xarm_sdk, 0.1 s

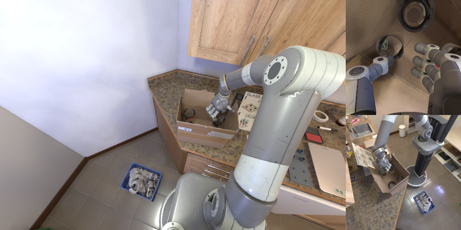R 610 41 1139, 6 -7 -100, -64 76 -9, 40, tips 0 -33 176, 30 30 178, 0 31 178, -30 30 178. Base. Camera 10 178 1849, 57 17 -80, 29 -96 0
arm.set_servo_cartesian([609.6, 40.6, 1139.3, -174.9, -0.1, -140.1])
arm.set_gripper_position(223)
arm.move_thumb(0.0, -32.7, 175.8)
arm.move_index(30.3, 30.2, 177.6)
arm.move_middle(0.0, 30.7, 177.9)
arm.move_ring(-30.3, 30.0, 177.7)
base.move(0.0, 0.0, 0.0)

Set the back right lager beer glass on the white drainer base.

arm.set_servo_cartesian([612.2, 39.4, 1126.2, -175.0, -0.1, -140.1])
arm.set_gripper_position(225)
arm.move_thumb(0.0, -32.0, 175.7)
arm.move_index(30.3, 30.3, 177.6)
arm.move_middle(0.0, 29.9, 177.8)
arm.move_ring(-30.3, 29.3, 177.6)
base.move(0.1, 0.1, 0.0)
